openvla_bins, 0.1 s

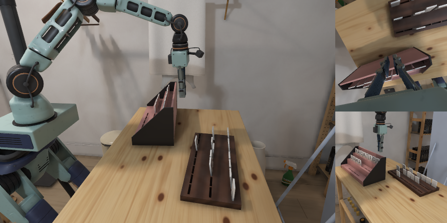R 66 -86 929, 8 90 43, -19 44 -88, 15. Base. Camera 482, -3 -92 -38

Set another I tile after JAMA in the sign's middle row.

137 135 124 129 161 141 78 128 128 128
